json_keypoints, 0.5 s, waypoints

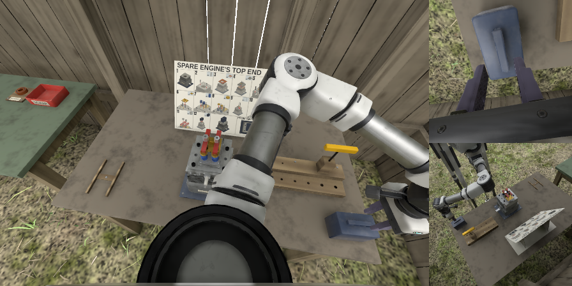R 378 -444 147, -1 0 -100, 100 -9 -1, 34. Base. Head 0 54. Camera 243 0 695, 59 0 -81, 0 -100 0
{"arm": {"points": [379.0, -444.1, 267.1, 350.9, -441.8, 147.4, 404.9, -446.4, 146.9]}, "base": [0.0, 0.0, 0.000], "head": [0.000, 0.944]}

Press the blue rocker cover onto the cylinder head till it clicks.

{"arm": {"points": [379.5, -442.1, 212.7, 353.1, -439.8, 92.5, 407.1, -445.0, 92.8]}, "base": [0.1, 0.1, 0.000]}
